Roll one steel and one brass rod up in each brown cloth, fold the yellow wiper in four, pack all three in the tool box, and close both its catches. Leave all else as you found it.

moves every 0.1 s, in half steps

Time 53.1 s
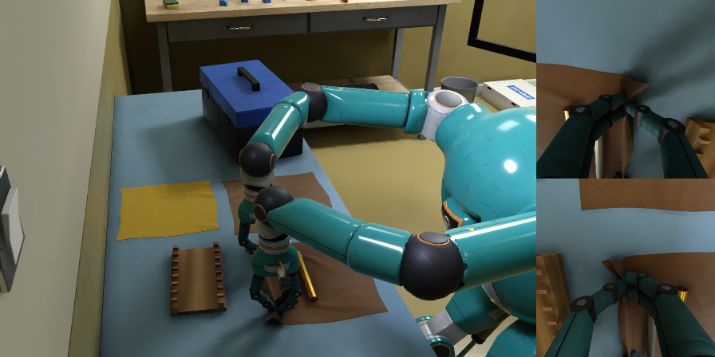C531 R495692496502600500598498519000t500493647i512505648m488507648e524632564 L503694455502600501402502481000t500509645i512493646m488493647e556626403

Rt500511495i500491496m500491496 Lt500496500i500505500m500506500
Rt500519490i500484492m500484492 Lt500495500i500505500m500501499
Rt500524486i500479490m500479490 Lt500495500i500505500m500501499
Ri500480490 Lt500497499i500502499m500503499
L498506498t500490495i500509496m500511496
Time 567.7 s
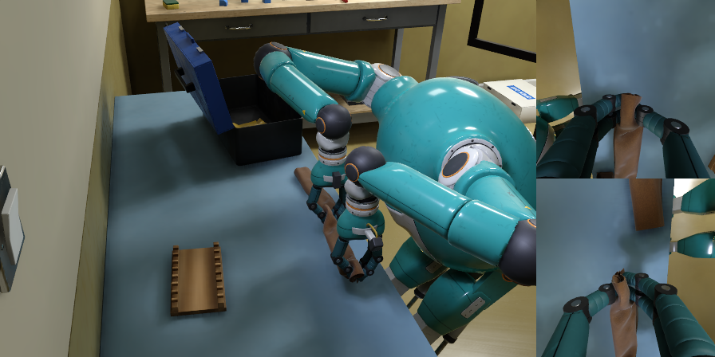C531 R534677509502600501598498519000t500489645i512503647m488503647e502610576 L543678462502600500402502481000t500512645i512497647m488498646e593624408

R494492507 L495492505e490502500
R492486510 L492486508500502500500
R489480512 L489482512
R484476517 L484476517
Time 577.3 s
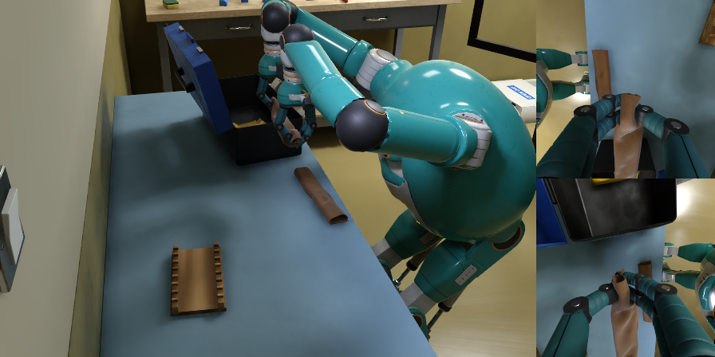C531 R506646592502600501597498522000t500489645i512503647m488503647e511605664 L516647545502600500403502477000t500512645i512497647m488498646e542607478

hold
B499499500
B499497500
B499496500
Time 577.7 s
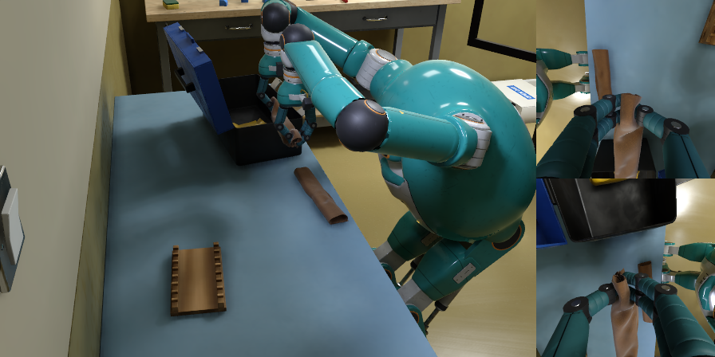C531 R506646592502600501597498522000t500489645i512503647m488503647e511605665 L516647545502600501403502477000t500512645i512497647m488498646e542607478

B498495500
B497494500
B497493500
B497492500
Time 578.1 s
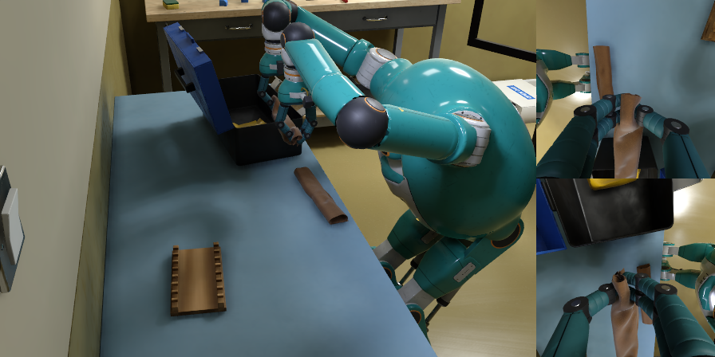C531 R506646595502600501597498522000t500489645i512503647m488503647e511605667 L516647549502600500403502477000t500512645i512497647m488498646e542607481

B497491501
B497490501
B497490500
B496490500
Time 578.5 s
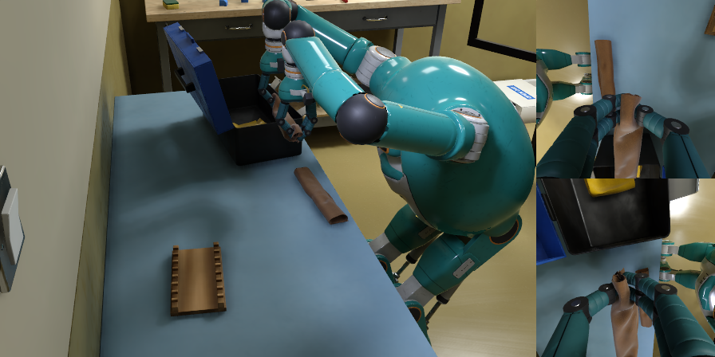C531 R507646599502600501597498523000t500489645i512503647m488503647e511605671 L517647553502600500403502477000t500512645i512497647m488498646e543607485

B496491500
B496491501
B497491501
B497491501
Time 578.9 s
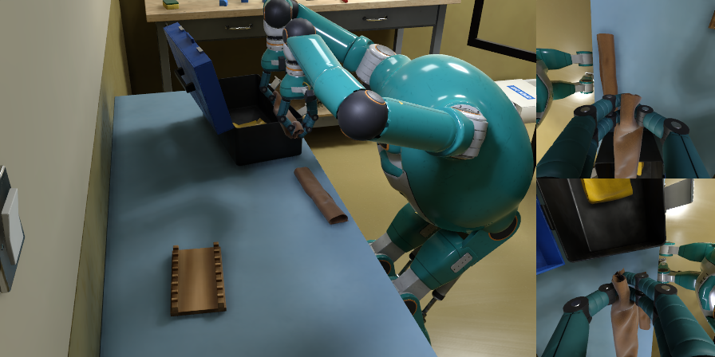C531 R507646603502600501597498523000t500489645i512503647m488503647e512605675 L518647557502600500403502477000t500512645i512497647m488498646e544607489

B497492500
B497493500
B498494500
B498495500
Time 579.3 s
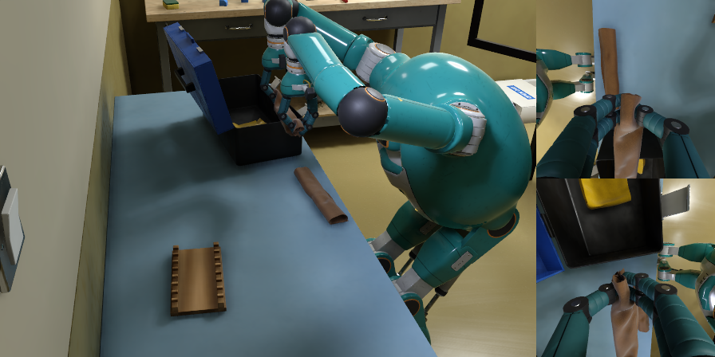C531 R508646607502600501597498523000t500489645i512503647m488503647e512605679 L518647560502600500403502477000t500512645i512497647m488498646e544607493

B499496500
hold
hold
B499499500
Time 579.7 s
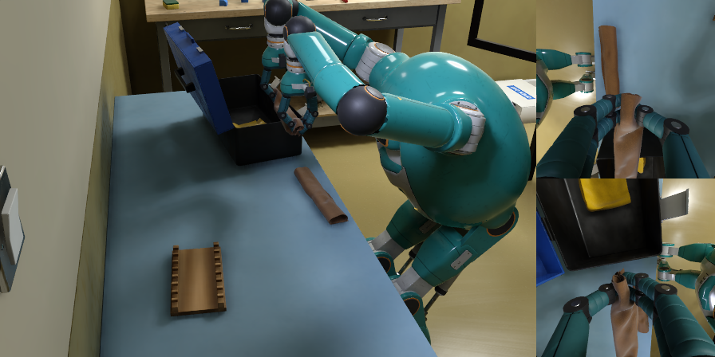C531 R508646608502600500597498523000t500489645i512503647m488503647e512605680 L518647561502600500403502477000t500512645i512497647m488498646e544607494

B499498500
B499497500
B498495500
B498494501
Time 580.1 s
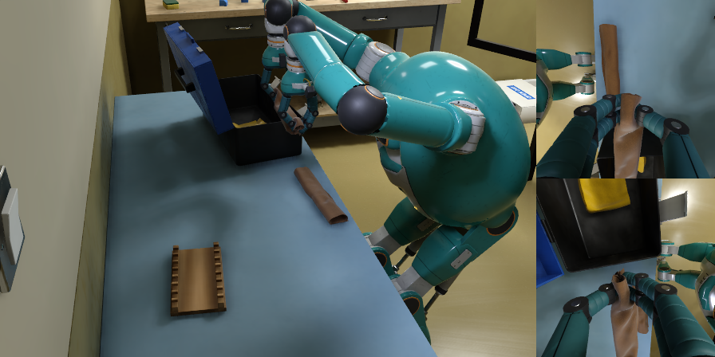C531 R508646609502600501597498523000t500489645i512503647m488503647e513605681 L518647562502600500403502477000t500512645i512497647m488498646e545607495

B497493501
B497493500
B497492500
B497491500
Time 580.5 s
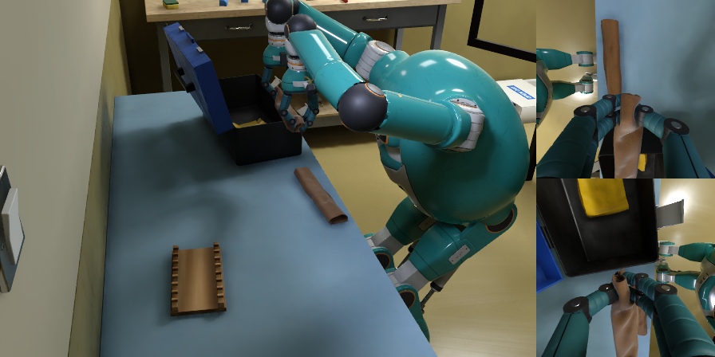C531 R508646612502600501597498523000t500489645i512503647m488503647e513605684 L519647566502600500403502477000t500512645i512497647m488498646e545607498

B496490501
B496490501
B496490500
B497490500
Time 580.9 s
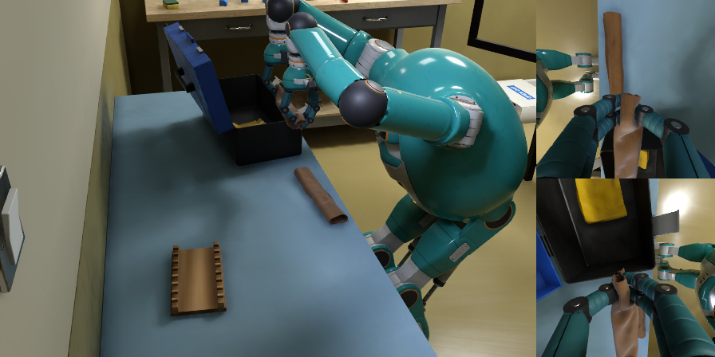C531 R509646617502600501597498523000t500489645i512503647m488503647e513605689 L520647570502600500403502476000t500512645i512497647m488498646e546607503

B497491500
B497491501
B497492501
B497493501
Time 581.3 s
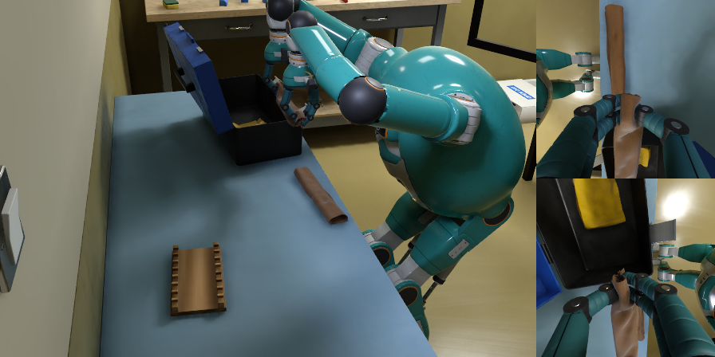C531 R509646621502600501597498523000t500489645i512503647m488503647e514605693 L520647574502600500403502476000t500512645i512497647m488498646e547607507

B497494500
B498495500
B499496500
B499497500
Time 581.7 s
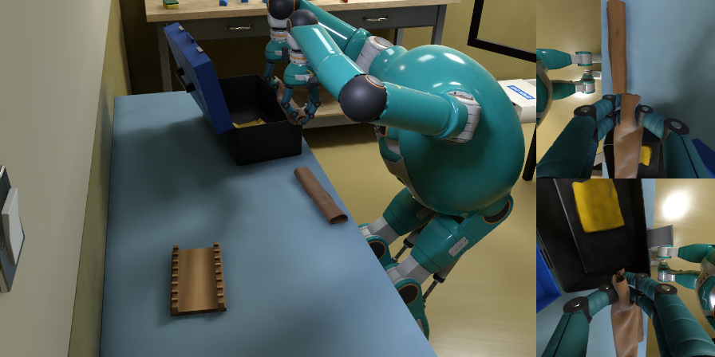C531 R510646623502600501597498523000t500489645i512503647m488503647e514605695 L520647576502600500403502476000t500512645i512497647m488498646e547607509

hold
hold
B499499500
B499497500
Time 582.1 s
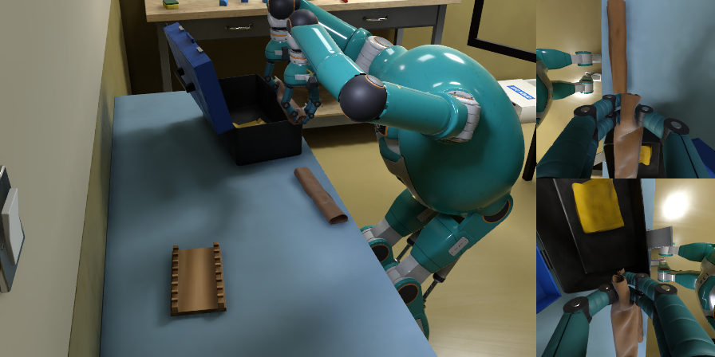C531 R510646623502600501597498523000t500489645i512503647m488503647e514605696 L520647577502600500403502476000t500512645i512497647m488498646e547607510

B499495500
B498494500
B497494500
B497493501
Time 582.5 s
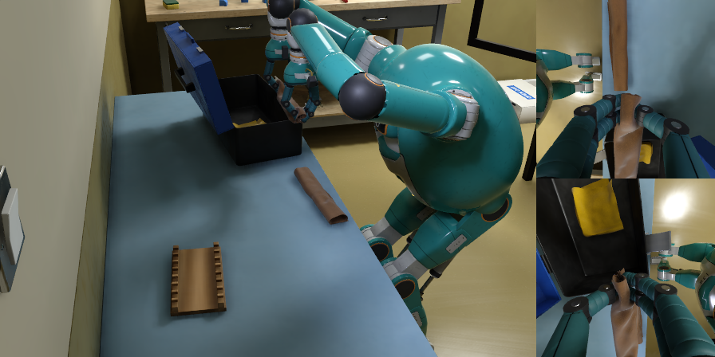C531 R510646626502600501597498523000t500489645i512503647m488503647e514605698 L521647579502600500403502476000t500512645i512497647m488498646e547607512

B497492501
B497491500
B497490500
B496490501
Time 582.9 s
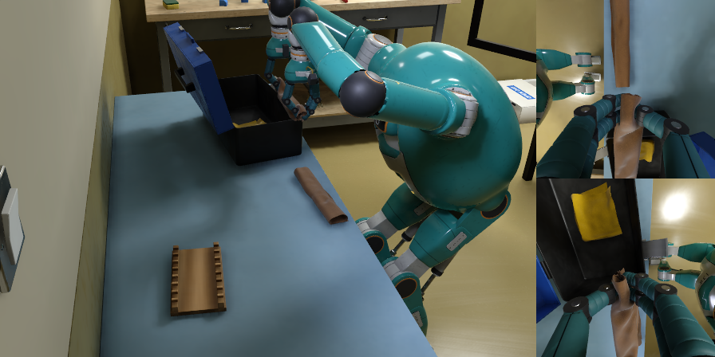C531 R510646630502600501597498523000t500489645i512503647m488503647e515605702 L521647583502600500403502476000t500512645i512497647m488498646e548607516

B496490501
B496491500
B497491500
B497491500
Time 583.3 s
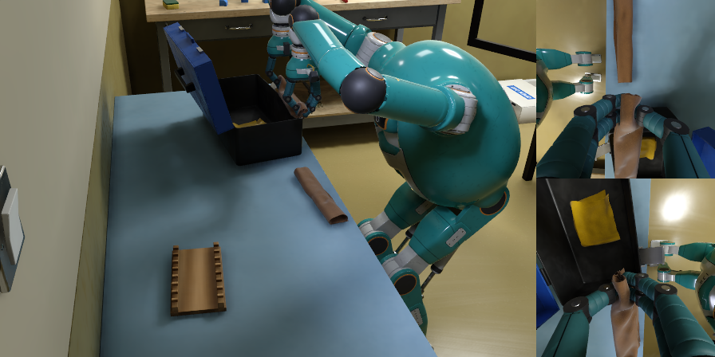C531 R511646634502600501597498524000t500489645i512503647m488503647e515605706 L522647587502600500403502476000t500512645i512497647m488498646e549607520

B497491501
B497492501
B497494500
B498495500
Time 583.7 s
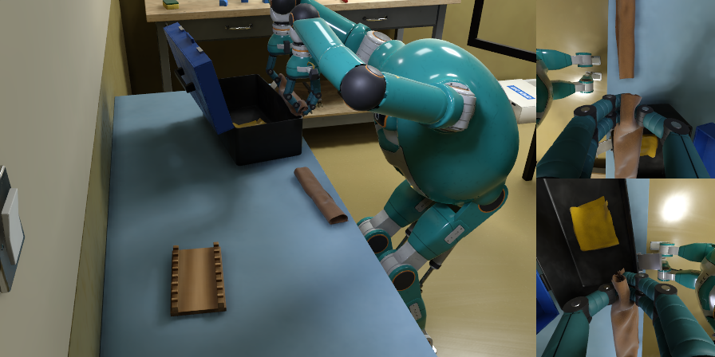C531 R511646637502600501597498524000t500489645i512503647m488503647e516605709 L522647591502600500403502476000t500512645i512497647m488498646e549607524

B498496500
B499497500
B499498500
hold
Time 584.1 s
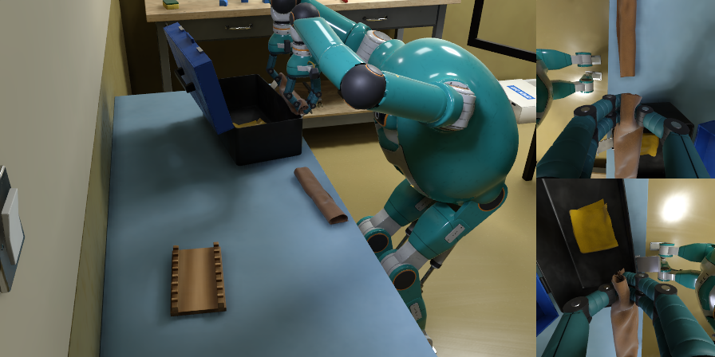C531 R512646639502600501597498524000t500489645i512503647m488503647e516605711 L523647592502600500403502476000t500512645i512497647m488498646e549607525

B500499500
B500498500
B499496500
B498495500
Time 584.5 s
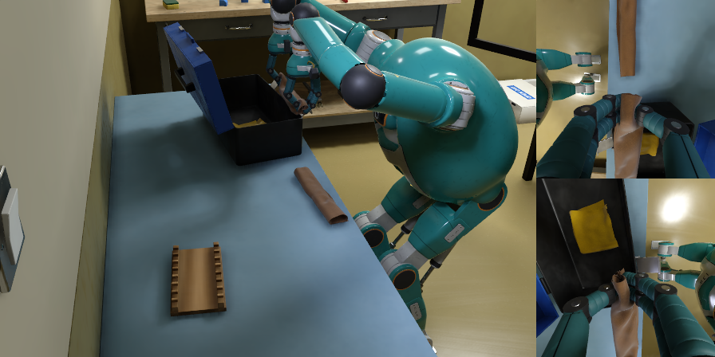C531 R512646640502600501597498524000t500489645i512503647m488503647e516605712 L522647593502600501403502476000t500512645i512497647m488498646e549607526

B497494500
B497493501
B497492501
B497491500
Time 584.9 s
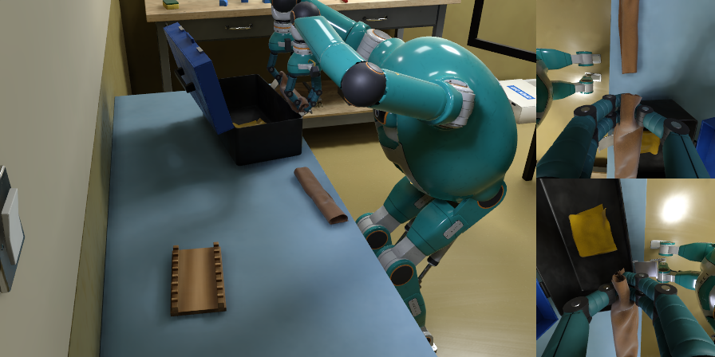C531 R512646643502600501597498524000t500489645i512503647m488503647e516605715 L523647596502600500403502476000t500512645i512497647m488498646e550607529

B497490500
B496490501
B496490501
B496490500
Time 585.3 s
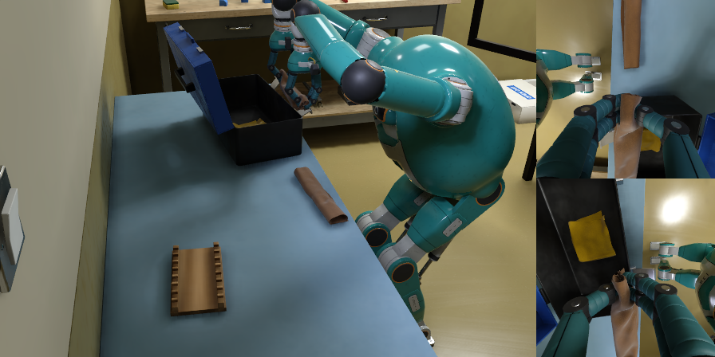C531 R513646647502600501597498524000t500489645i512503647m488503647e516605719 L524647601502600500403502475000t500512645i512497647m488498646e551607533

B497491500
B497491500
R500498500 B497491501
B497492501
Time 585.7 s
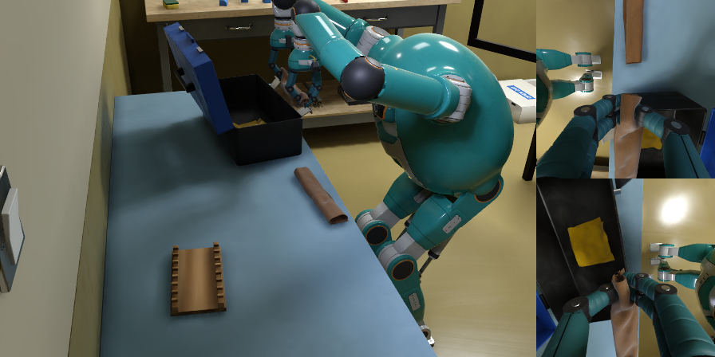C531 R513646651502600501597498524000t500489645i512503647m488503647e517605723 L524647605502600500403502475000t500512645i512497647m488498646e551607538

B497493500
B497494500
B498496500
B499497500
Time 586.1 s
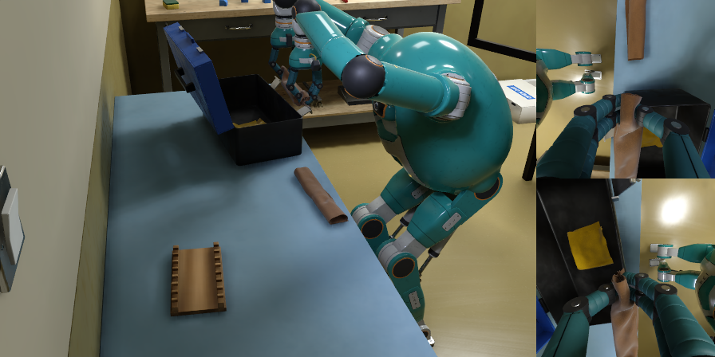C531 R514646654502600501597498524000t500489645i512503647m488503647e517605726 L525647608502600500403502475000t500512645i512497647m488498646e552607540

hold
B500499500
B499498500
B499497501
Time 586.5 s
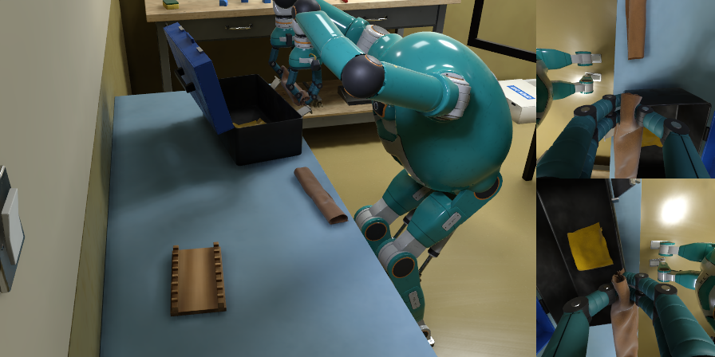C531 R513646654502600501597498524000t500489645i512503647m488503647e517605727 L524647608502600501403502475000t500512645i512497647m488498646e552607541

B498495501
B498494500
B497492500
B497491500
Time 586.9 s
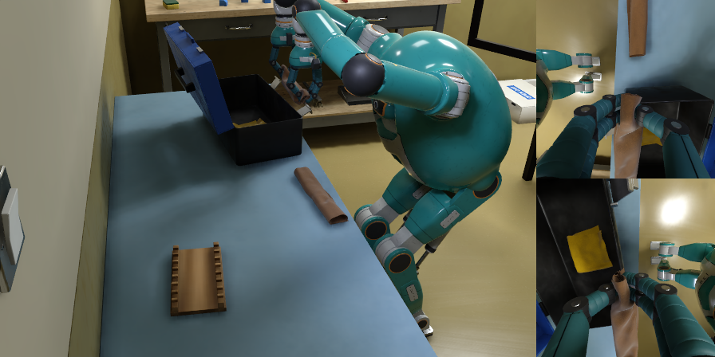C531 R514646657502600501597498524000t500489645i512503647m488503647e517605729 L525647611502600501403502475000t500512645i512497647m488498646e552607544

B496491501
B496491500
B497491500
B497492500
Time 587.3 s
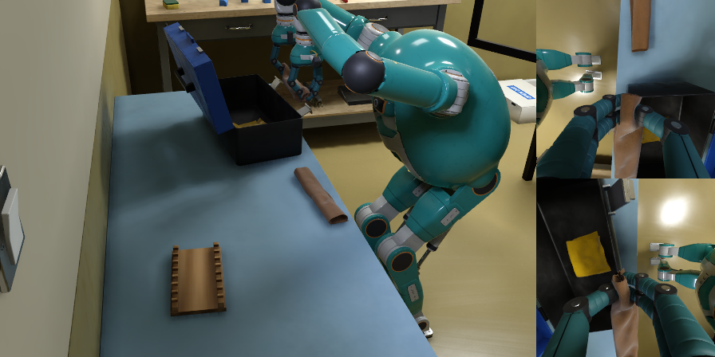C531 R514646661502600501597498524000t500489645i512503647m488503647e518605733 L526647614502600500403502475000t500512645i512497647m488498646e553607548

B497493501
B498494501
hold
B500498500
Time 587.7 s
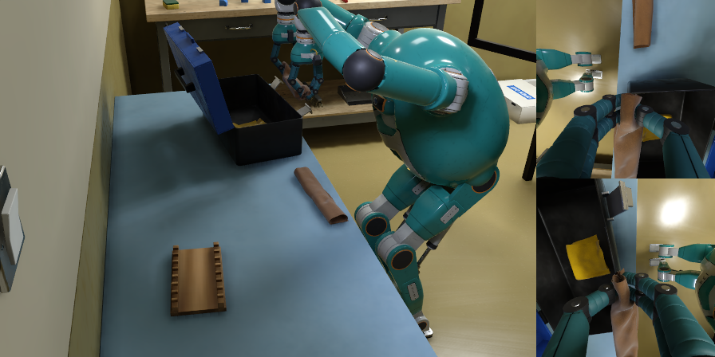C531 R515646664502600500597498525000t500489645i512503647m488503647e518605736 L526647617502600500403502475000t500512645i512497647m488498646e553607550

hold
hold
hold
hold
R498498501 L498498501
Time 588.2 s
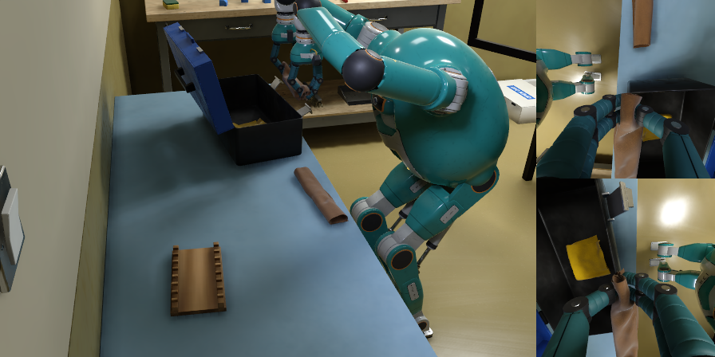C531 R514646664502600501597498525000t500489645i512503647m488503647e518605736 L526647617502600500403502475000t500512645i512497647m488498646e553607550

R493498502 L493498502
R488500505 L490498506
R486500507500498500500 L488500507500498500500
R482500508 L483500508
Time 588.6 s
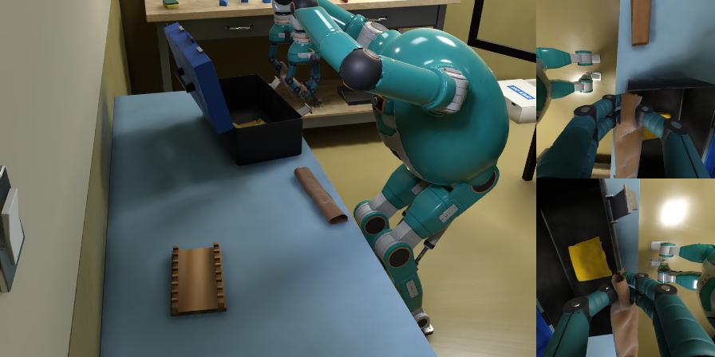C531 R512646665502600501597498525000t500489645i512503647m488503647e518605736 L524647619502600500403502475000t500512645i512497647m488498646e552607552

R477500509 L480500507
R472500512500498500500 L477500511500498500500
R470498513 L472500512e493490519
R466500514500498500500 L467498514501498502500e497480522
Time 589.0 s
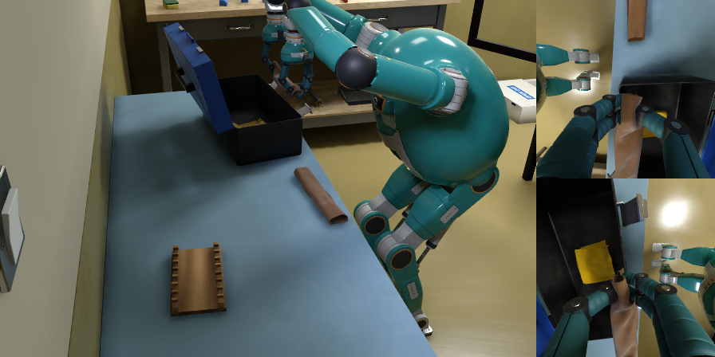C531 R507646667502600501596498527000t500489645i512503647m488503647e518607737 L519648621503600500404503473000t500512645i512497647m488498646e550607556

R461500515 L465498516501496502500e494484523
R458500518500496502500 L463500517
R456500518500496502500 L461500517500498502500
R454502517500496500500 L461500517500498502500
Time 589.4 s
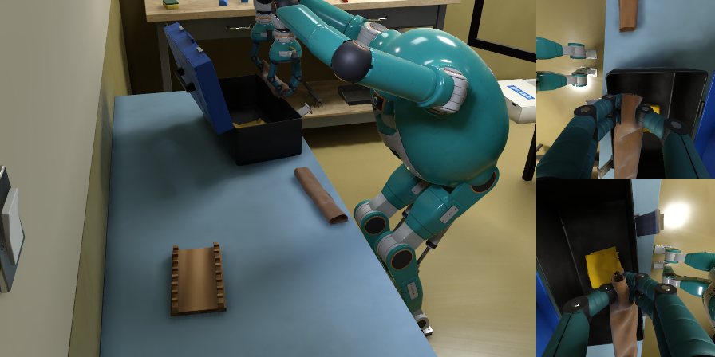C531 R499647670502600501596498529000t500489645i512503647m488503647e517609739 L511648624502600501404502472000t500512645i512497647m488498646e548605561

R454502517 L460500519500496502500
R455504515500496502500 L459504516500496502500
R455508515 L459508514500496502500
R455512513499496504500 L462512513501496504500
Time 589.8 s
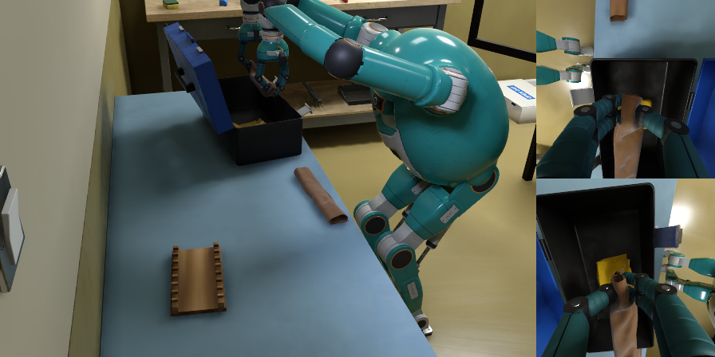C531 R488648674502600500595498531000t500489645i512503647m488503647e516611738 L502649628502600500405501469000t500512645i512497647m488498646e544606569

R456516512e498506500 L462516511501496504500
R456518510499496504500e497506497 L462516511499496504500
R457518508499496506500e497506497 L463516509499496506500
R459518508499496506500 L465518510499496506500
